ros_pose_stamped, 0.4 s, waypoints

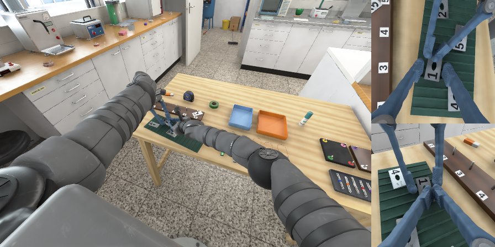R 611 367 25, 44 75 -49, 90 -38 22, 0. L 610 403 24, -8 -52 -85, -99 13 1, 38. Camera 93 33 629, 64 29 -71, 42 -91 0
right_pose: {position: {x: 0.6113, y: 0.3672, z: 0.0245}, orientation: {x: -0.687, y: -0.522, z: -0.467, w: 0.193}}
right_gripper: {position: 0.0000}
left_pose: {position: {x: 0.6098, y: 0.4030, z: 0.0235}, orientation: {x: 0.634, y: -0.723, z: 0.177, w: 0.210}}
left_gripper: {position: 0.0382}

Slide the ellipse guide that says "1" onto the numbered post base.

right_pose: {position: {x: 0.6107, y: 0.3682, z: 0.0206}, orientation: {x: -0.687, y: -0.522, z: -0.467, w: 0.193}}
right_gripper: {position: 0.0004}
left_pose: {position: {x: 0.6116, y: 0.4083, z: 0.0256}, orientation: {x: 0.614, y: -0.740, z: 0.165, w: 0.219}}
